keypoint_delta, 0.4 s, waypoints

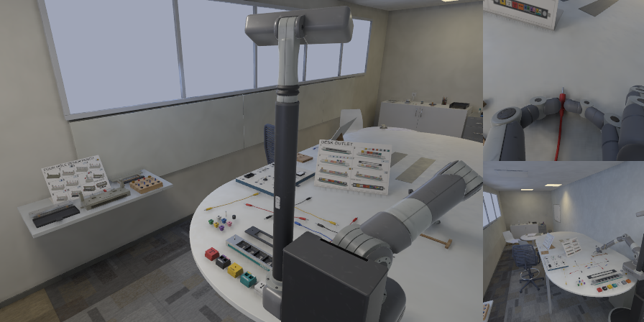R 816 787 1271, 25 65 72, 97 -14 -21, 4, tips 0 -16 158, 30 119 162, 0 11 160, -30 121 160. Base. Camera 798, -1 35 94, 100 2 0

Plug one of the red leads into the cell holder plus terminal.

R499497500504500499495501501t500516490i500492507m500476483r500489508 B500500500
